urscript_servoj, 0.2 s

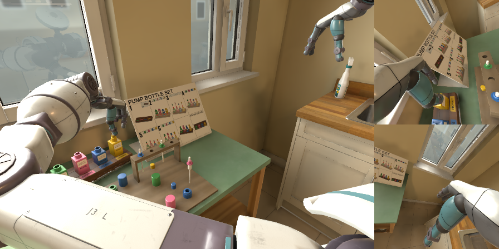R joints 127 53 -54 104 -105 105 -136, 707 -281 1319, 0 0 -100, 100 0 0, 119, tips 21 -14 152, 30 130 154, 6 130 155. L joints 125 62 -90 72 108 -57 -27, 874 493 1034, 6 -3 -100, -85 53 -6, 21, tips 21 -28 153, 23 -84 155, 9 -54 90. Torso joints 396. Base. Camera 36 400 1455, 86 -21 -46, -24 -97 -2
servoj([2.2228, 0.9198, -0.9411, 1.8179, -1.8267, 1.8331, -2.3764]) # right
rq_move(0) # right
set_thumb([0.021, -0.014, 0.152]) # right
set_index([0.030, 0.130, 0.154]) # right
set_middle([0.006, 0.130, 0.155]) # right
servoj([2.1761, 1.0859, -1.5765, 1.2545, 1.8830, -0.9912, -0.4724]) # left
rq_move(210) # left
set_thumb([0.021, -0.028, 0.153]) # left
set_index([0.023, -0.084, 0.155]) # left
set_middle([0.009, -0.054, 0.090]) # left
set_torso([0.396])
set_base([0.000, 0.000, 0.0000])

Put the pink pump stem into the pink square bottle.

servoj([2.2313, 0.9163, -0.9396, 1.8127, -1.8263, 1.8379, -2.3789]) # right
servoj([2.2401, 1.1625, -1.6413, 1.4914, 1.7898, -0.9418, -0.2667]) # left
rq_move(215) # left
set_thumb([0.021, -0.030, 0.153]) # left
set_middle([0.009, -0.054, 0.092]) # left
set_torso([0.393])
